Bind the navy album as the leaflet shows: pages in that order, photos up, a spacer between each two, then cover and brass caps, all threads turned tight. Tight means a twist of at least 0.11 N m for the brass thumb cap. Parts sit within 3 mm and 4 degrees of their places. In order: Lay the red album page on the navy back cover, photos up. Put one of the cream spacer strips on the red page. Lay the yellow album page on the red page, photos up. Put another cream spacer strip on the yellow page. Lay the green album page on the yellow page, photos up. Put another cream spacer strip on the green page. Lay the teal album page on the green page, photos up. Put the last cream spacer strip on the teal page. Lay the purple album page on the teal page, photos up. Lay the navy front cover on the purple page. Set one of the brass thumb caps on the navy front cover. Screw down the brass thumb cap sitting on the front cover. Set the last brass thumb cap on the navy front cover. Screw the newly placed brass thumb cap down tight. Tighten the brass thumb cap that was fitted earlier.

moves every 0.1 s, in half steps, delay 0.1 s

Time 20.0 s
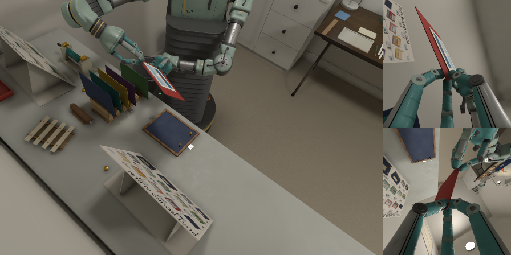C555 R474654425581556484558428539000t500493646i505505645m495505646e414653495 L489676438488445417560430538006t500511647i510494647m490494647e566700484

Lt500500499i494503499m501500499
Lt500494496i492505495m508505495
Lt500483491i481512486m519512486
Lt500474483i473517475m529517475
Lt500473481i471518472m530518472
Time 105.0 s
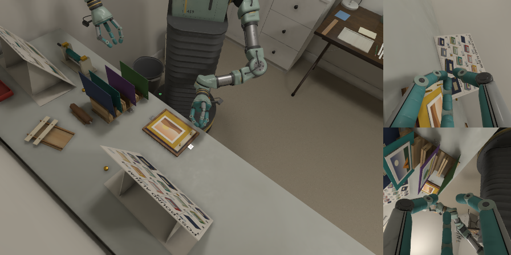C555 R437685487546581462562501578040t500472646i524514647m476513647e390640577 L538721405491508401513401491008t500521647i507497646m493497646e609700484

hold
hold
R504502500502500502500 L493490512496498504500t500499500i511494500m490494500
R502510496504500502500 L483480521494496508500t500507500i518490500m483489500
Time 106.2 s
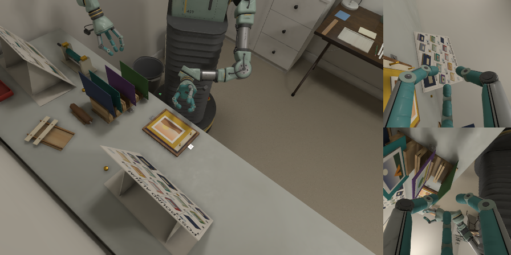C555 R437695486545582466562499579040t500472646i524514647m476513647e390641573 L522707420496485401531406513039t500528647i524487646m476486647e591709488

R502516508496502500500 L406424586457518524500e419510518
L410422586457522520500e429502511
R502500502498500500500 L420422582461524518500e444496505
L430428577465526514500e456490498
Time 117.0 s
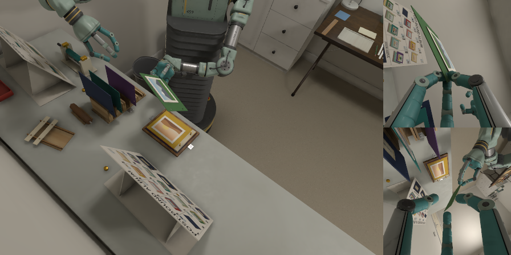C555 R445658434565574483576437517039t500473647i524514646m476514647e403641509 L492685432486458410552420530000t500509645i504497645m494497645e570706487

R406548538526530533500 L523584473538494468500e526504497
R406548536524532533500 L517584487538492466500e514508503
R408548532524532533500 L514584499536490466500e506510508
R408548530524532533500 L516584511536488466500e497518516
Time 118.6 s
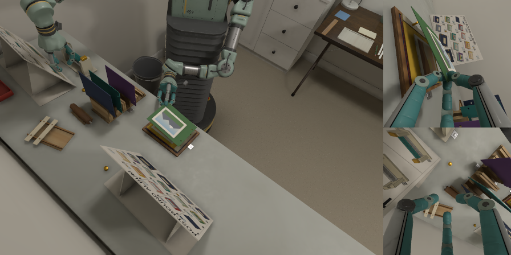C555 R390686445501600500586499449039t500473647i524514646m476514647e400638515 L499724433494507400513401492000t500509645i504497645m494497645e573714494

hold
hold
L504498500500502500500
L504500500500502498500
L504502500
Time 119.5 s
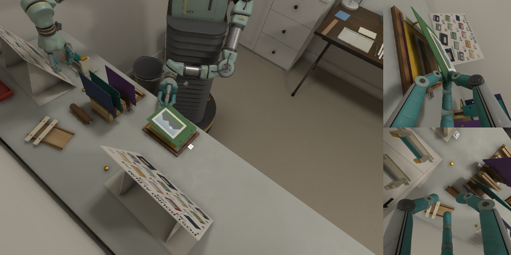C555 R390686445500600500586500449039t500473647i524514646m476514647e400638514 L499725432492508401511401491000t500509645i504497645m494497645e574714494

hold
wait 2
L502498502
L504500500498500500500
L504504500
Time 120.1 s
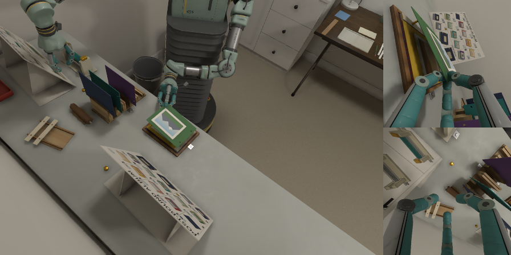C555 R390686445500600500586500449039t500473647i524514646m476514647e400638515 L499726432491508401510401491000t500509645i504497645m494497645e575714494

L504510502
L502514502
L502518502
L500518502
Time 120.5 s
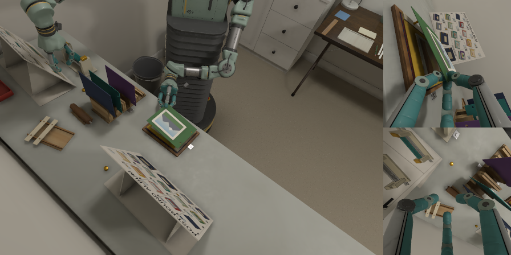C555 R390686445500600500586500449039t500473647i524514646m476514647e400638515 L500727432491508401510401491000t500509645i504497645m494497645e575715494

L502518502
L502514502m529517474
L502512502
hold
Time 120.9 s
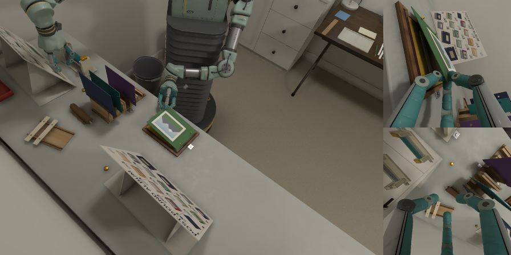C555 R390686445500600500586500449039t500473647i524514646m476514647e400638515 L499730432491508401510401491000t500508645i504497645m494497645e574715495

hold
hold
hold
Lt500492494i489507492m512507493
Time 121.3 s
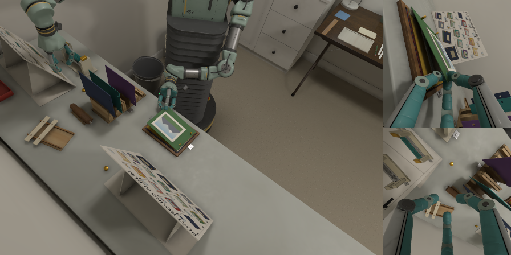C555 R390686445500600500586500449039t500473647i524514646m476514647e400638515 L499732432491508401510401492000t500508645i504497645m494497645e574716496

Lt500509498i501500500m500500501
hold
Lt500509498m501500500
Lt500512500
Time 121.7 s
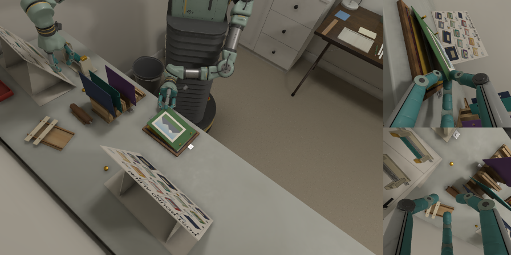C555 R390686445500600500586500449039t500473647i524514646m476514647e400638514 L499732432491508401510401491004t500515644i506497646m493497646e574716496

Lt500508502
Lt500504503
hold
hold
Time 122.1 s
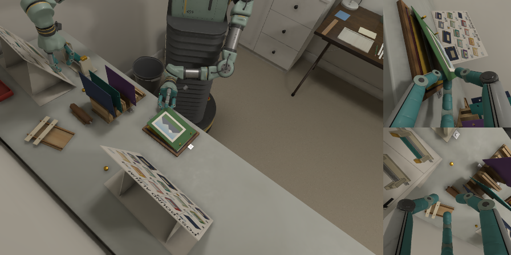C555 R390686445500600500586500449039t500473647i524514646m476514647e400638514 L499732432491508401510401491011t500525645i507496646m493497646e574716496

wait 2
L500496504
L498496506
L494498510e486496499
L489498514e480496501
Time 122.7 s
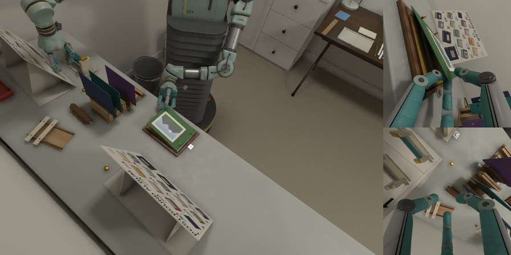C555 R390686445500600500586500449039t500473647i524514646m476514647e400638514 L499732432491508401510401492011t500524646i507496646m493497646e574716496

L483498517
L481496521
L483498527
L486496533
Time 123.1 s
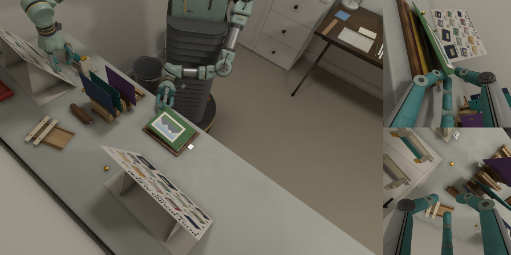C555 R390686445500600500586500449039t500473647i524514646m476514647e400638515 L496732434491508401510401492011t500524646i507496646m493497646e571716497

L492488544
L502476548
L522462537e518508503
L543456514498500500500e541498486
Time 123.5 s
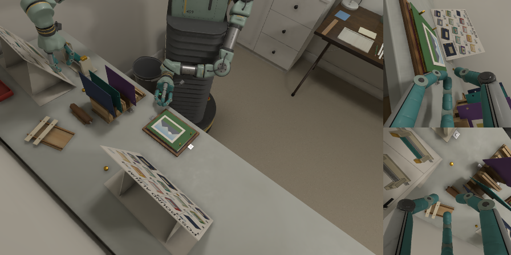C555 R390686445500600500586500449039t500473647i524514646m476514647e400638515 L495730441491508401510401491011t500524646i507496646m493497646e570718499

L569458477496502500500e568484467
L589466444e588472454
L604476423496504500500e605464449
L612482415e612458451
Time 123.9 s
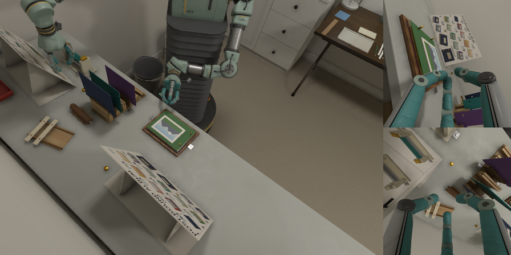C555 R390686445500600500586500449039t500473647i524514646m476514647e400638514 L505724437490506401510401493011t500524646i507496646m493497646e579717496

L618486418496504500500e616454457
L622488422e618452468
L627492430498504500500e619452478
L633494436e619454488
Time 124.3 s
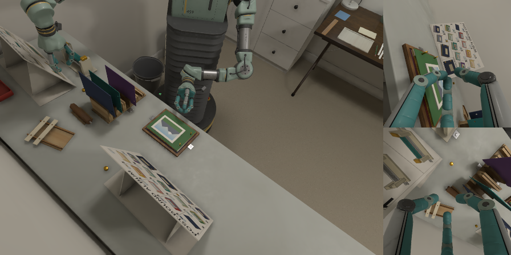C555 R390686445500600500586500449039t500473647i524514646m476514647e400638514 L522723424488505401510401494011t500524646i507496646m493497646e597710489

L637498444498502500500e618456498
L638502453e612458505
L640504459500498500500e607458513
L640506463502496502500e599460517
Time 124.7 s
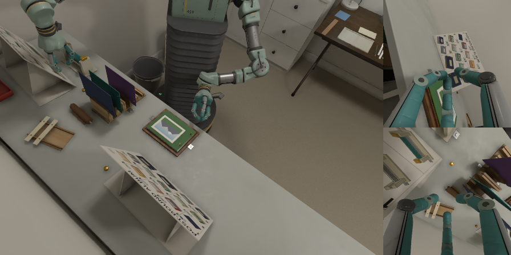C555 R390686445500600500586500449039t500473647i524514646m476514647e400638515 L543723415487504401509401495011t500524646i507496646m493497646e615703488

L638506459504494502500e589458518
L630506456504494502500e577460518
L610504457504494500500e559464513
L584500466504494500500
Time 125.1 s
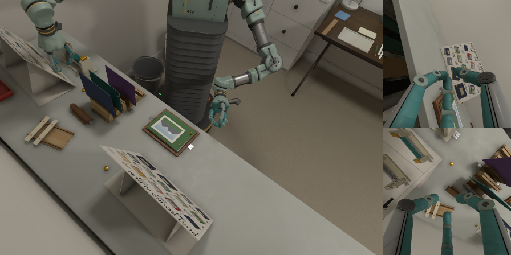C555 R390686445500600500586500449039t500473647i524514646m476514647e400638515 L564724409490506401510401493011t500524646i507496646m493497646e630697491

L553498478
hold
hold
L504498500
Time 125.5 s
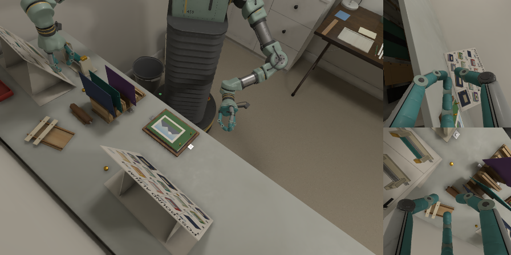C555 R390686445500600500586500449039t500473647i524514646m476514647e400638515 L572725405492507401510401492011t500524646i507496646m493497646e636694493

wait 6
L500498502
hold
hold
L502498502
hold
hold
B503497503
B511490510
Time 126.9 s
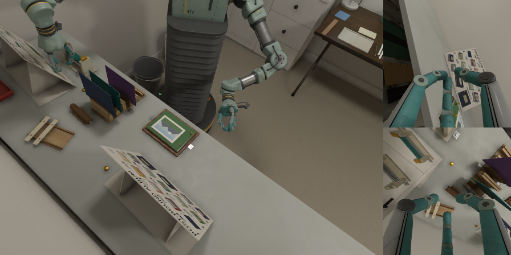C555 R390686445500600500586500449039t500473647i524514646m476514647e400638515 L572725405492507401510401492011t500524646i507496646m493497646e635694493

B523479521
B534469531
B542463537
B545461539
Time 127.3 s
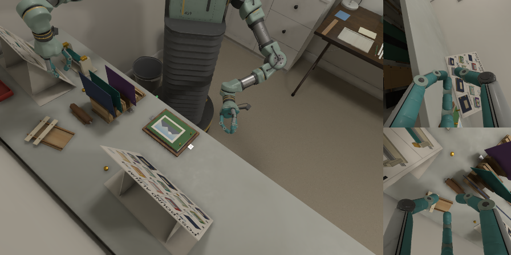C555 R390685431499600499589500454039t500473647i524514646m476514647e396638499 L574725400497507400511401493011t500524646i507496646m493497646e632694490

B542463537
B535469532
B525478523
B512489512
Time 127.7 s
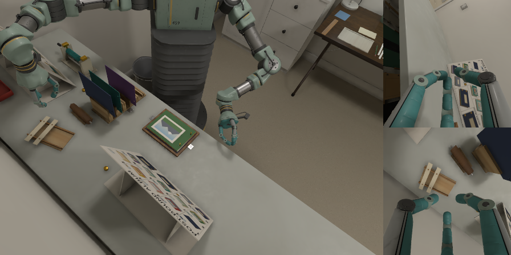C555 R388688400500600500593500462039t500473647i524514646m476514647e388638469 L574726387506508401511401493011t500524646i507496646m493497646e625694484

hold
hold
hold
hold
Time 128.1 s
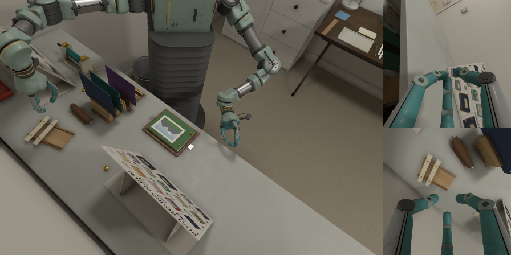C555 R390685393500600499594500465039t500473647i524514646m476514647e387637464 L577725386510507401512401494011t500524646i507496646m493497646e624694483

hold
hold
hold
hold
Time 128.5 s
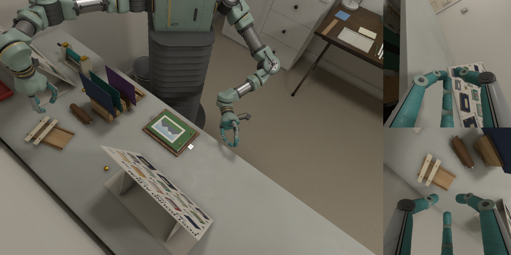C555 R390686392500600500594500465039t500473647i524514646m476514647e388638463 L576725385510507401512401494011t500524646i507496646m493497646e623694483

hold
hold
hold
hold
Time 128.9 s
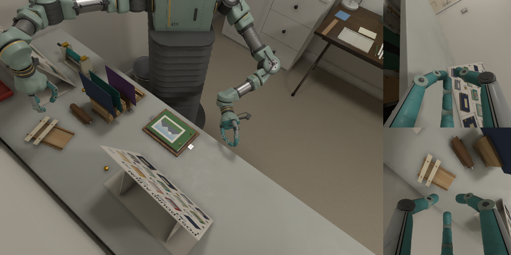C555 R390686393500600500594500465039t500473647i524514646m476514647e388638463 L577725385510507401512401494011t500524646i507496646m493497646e623694483

hold
R498508504
R492522506
R480548507
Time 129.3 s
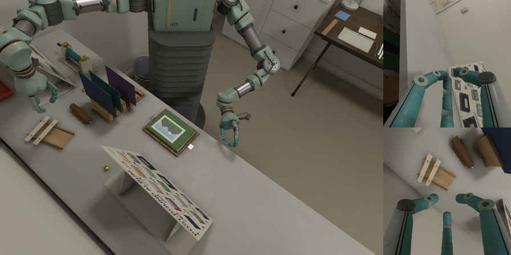C555 R390686392500600500594500465039t500473647i524514646m476514647e388638463 L576725385510507401512401494011t500524646i507496646m493497646e623694483

R470570509
R462592508
R455606510
R451614510500502500500
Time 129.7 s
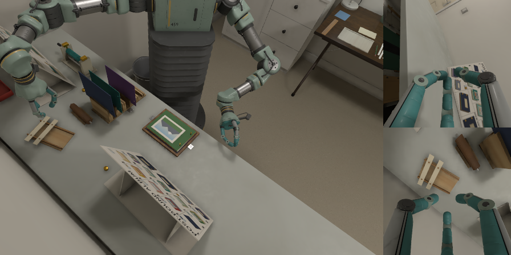C555 R386696393500600500594500465039t500473647i524514646m476514647e386642464 L576725385510507401512401494011t500524646i507496646m493497646e623694483

R451616512
R453612510
R459602510
R468580508
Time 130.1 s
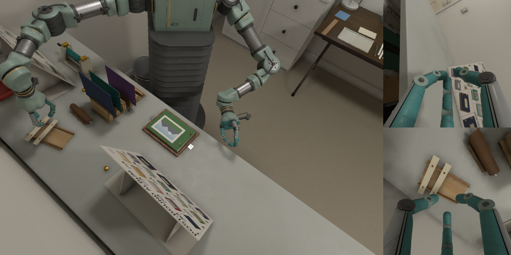C555 R378714394500600500593500464039t500473647i524514646m476514647e386651465 L576725385510507401512401494011t500524646i507496646m493497646e623694483

R476558507
R486532505
hold
hold
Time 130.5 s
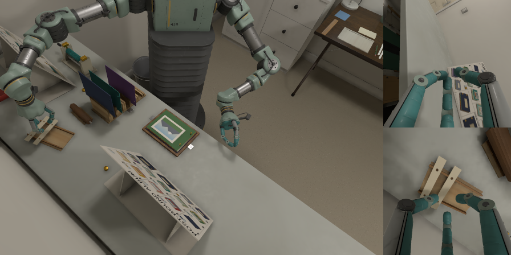C555 R373725395500600500593500464039t500473647i524514646m476514647e386656464 L576725385510507401512401494011t500524646i507496646m493497646e623694483

hold
hold
R502504504
R502514504
R502528502
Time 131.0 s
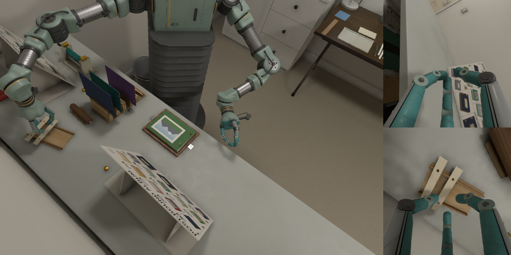C555 R373726395500600500593500464039t500473647i524514646m476514647e387656464 L576725385510507401512401494011t500524646i507496646m493497646e623694483

R502540502
R502546502
R504546502
R502536502
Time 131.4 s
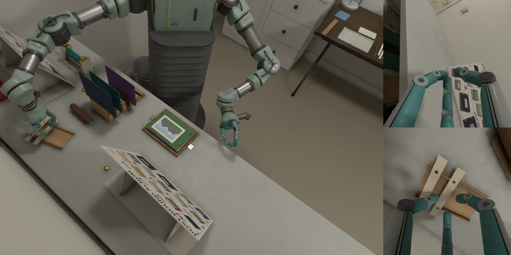C555 R373733395500600500593500464039t500473647i524514646m476514647e388659463 L576725385510507401512401494011t500524646i507496646m493497646e623694483

R502524504
R502512504
hold
hold
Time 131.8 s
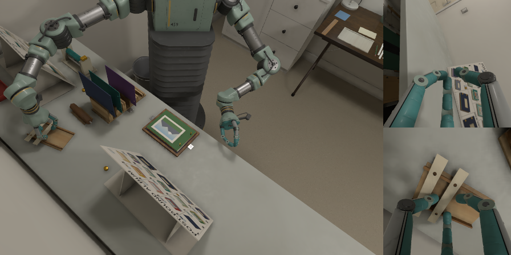C555 R373737395500600500593500464039t500473647i524514646m476514647e389662462 L576725385510507401512401494011t500524646i507496646m493497646e623694483

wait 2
Rt500506500i496498500m504497500
hold
Rt500506500i496498500m504497500
Rt500506500i496498500m504498500
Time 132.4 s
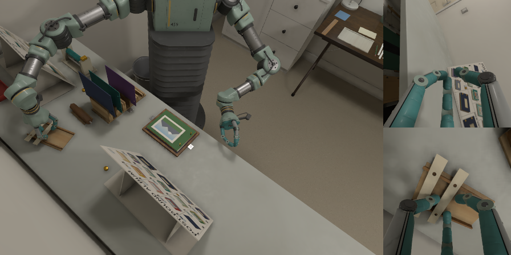C555 R373738395500600500593500464032t500477647i521513646m479512647e389662462 L576725385510507401512401494011t500524646i507496646m493497646e623694483

Rt500506500i496498500m504498500
Rt500506500i496498500m505498500
Rt500501500i496497500m505497500
Rt500500499i496497500m500499499
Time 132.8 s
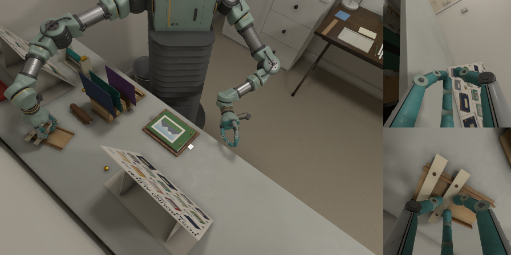C555 R373738395500600500593500464024t500482647i518511646m482511647e389662462 L576725385510507401512401494011t500524646i507496646m493497646e623694483

Ri496496500
Ri495496499m499500499
Ri499499499
Rt500505498i495496497m506497498
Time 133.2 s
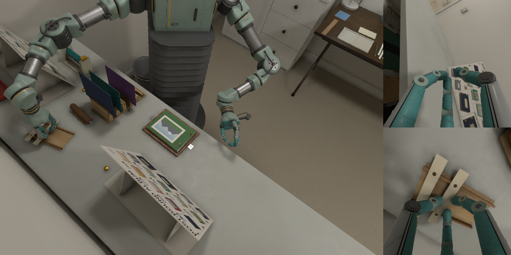C555 R373738395500600500593500464020t500482647i514509647m483510646e389662462 L576725385510507401512401494011t500524646i507496646m493497646e623694483

Rt500509496i490493494m511494495
Rt500512495i487491492m514492493
hold
Ri493493495m506494496
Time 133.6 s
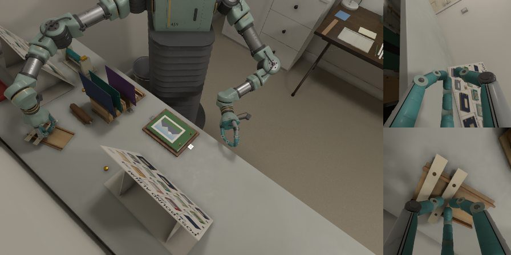C555 R373738395500600500593500464010t500484646i507508644m491508643e389662462 L576725385510507401512401494011t500524646i507496646m493497646e623694483

Rm503498499
Rt500508496
hold
hold
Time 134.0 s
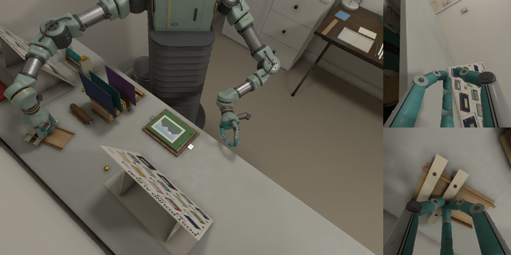C555 R373738395500600500593500464004t500486645i506510644m495502641e389662462 L576725385510507401512401494011t500524646i507496646m493497646e623694483

R502490502
R504482502
R512468499
R526456493502502502500
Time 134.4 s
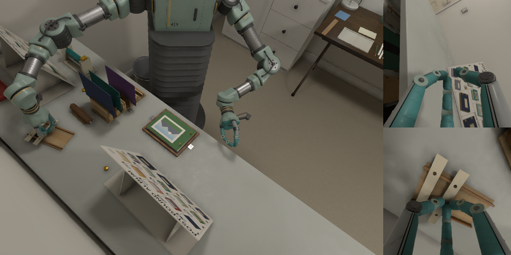C555 R373737395500600500593500464004t500486645i506510644m495501641e389661462 L576725385510507401512401494011t500524646i507496646m493497646e623694483

R551448482502504504500
R575444472504506504500
R602446463504506506500
R620450458506508506500
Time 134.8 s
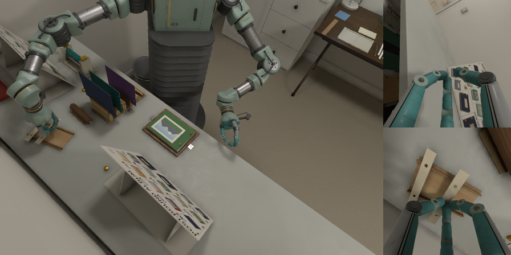C555 R380730392498600501593502462004t500486645i506510644m495501641e389658461 L576725385510507401512401494011t500524646i507496646m493497646e623694483

R630454460506508508500
R638458464506508506500
R642462471506508506500
R643464477504508506500
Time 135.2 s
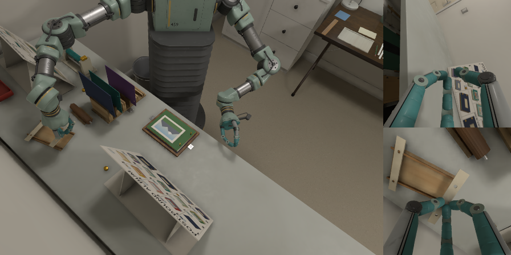C555 R400723385495600504591506459004t500486645i506510644m495501641e395655454 L577725385510507401512401494011t500524646i507496646m493497646e623694483

R645468483504508506500
R647470489
R648474497502506504500
R648478501502508502500
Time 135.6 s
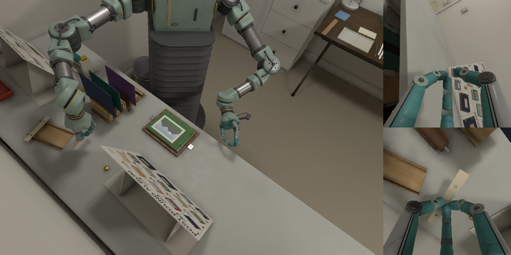C555 R422719382492599506589510456004t500486645i506510644m495501641e404653447 L576725385510507401512401494011t500524646i507496646m493497646e623694483

R648482507502508502500
R648484511502508502500
R648488513500508500500
R647490517498508500500
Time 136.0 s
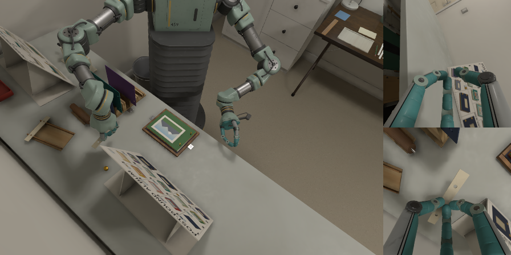C555 R444716383491599508587512452004t500486645i506510644m495501641e413652440 L576725385510507401512401494011t500524646i507496646m493497646e623694483

R647494519498508500500
R647498523498508500500
R647500525498508498500
R647504525496508496500
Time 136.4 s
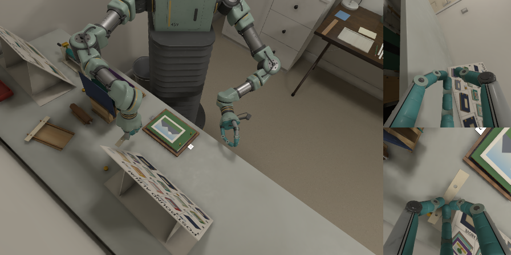C555 R467716385491599507585512448004t500486645i506510644m495501641e424653435 L577725385510507401512401494011t500524646i507496646m493497646e623694483

R645506525496508496500
R645508525494508496500
R645510525494508494500
R645512525494510494500
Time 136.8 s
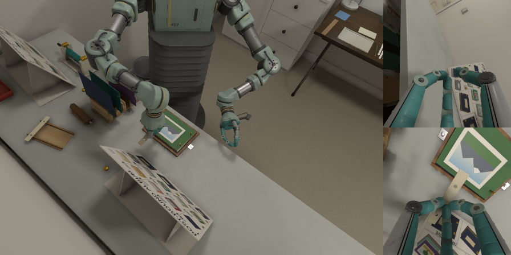C555 R490717389493600505583509444004t500486645i506510644m495501641e438656431 L577725385510507401512401494011t500524646i507496646m493497646e623694483

R643516523494510492500
R641516519492510492500
R627524516492510492500
R609528513494510492500
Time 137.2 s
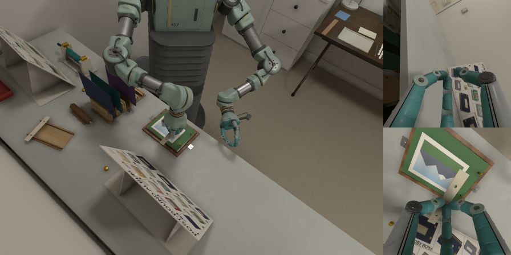C555 R512720392497600503580504440004t500486645i506510644m495501641e453659429 L577725385510507401512401494011t500524646i507496646m493497646e623694483

R580534510
R552536506496504496500
R526532505
R510524502
